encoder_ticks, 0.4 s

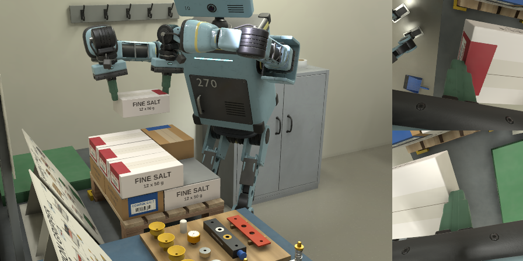R joints 120 32 -79 77 99 -105 -3, 560 -191 1085, -8 9 -99, 77 -63 -12, 0. L joints 131 4 -88 96 103 -88 144, 406 -77 1083, 9 -7 -99, 77 -62 11, 0. Torso joints 435. Base. Camera 1763 759 1453, -84 -44 -31, -46 89 -1
3414,2409,1147,2926,3179,858,2017,0,3537,2095,1051,3141,3215,1047,3683,0,435,0,0,2048

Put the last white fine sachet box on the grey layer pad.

3421,2376,1148,2976,3203,908,2365,0,3493,2280,1079,3182,3206,1035,3276,0,434,0,0,2048
